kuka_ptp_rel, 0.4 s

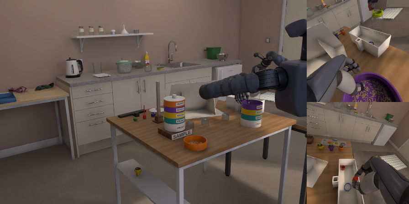R joints 69 27 -47 91 45 -86 63, 660 -111 263, 7 34 -94, 98 -20 0, 4, tips 16 33 124, 16 58 126, 7 45 62, -10 43 56, -22 42 51. L joints 68 43 -74 123 50 -74 82, 477 56 146, -11 -32 -94, -99 7 9, 33, tips 15 -23 124, 21 -70 126, 4 -71 126, -12 -71 121, -28 -73 109. Torso joints 682. Base. Camera -1075 1116 654, 93 -24 -26, -26 -97 -4

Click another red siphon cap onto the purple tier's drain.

R: PTP_REL {A1 -0.69, A2 0.24, A3 0.05, A4 1.84, A5 0.49, A6 -0.18, A7 -0.10}
R: GRIP(0.0)
L: PTP_REL {A1 1.78, A2 -0.15, A3 1.40, A4 0.40, A5 2.50, A6 -1.74, A7 -0.24}
L: GRIP(32.7)
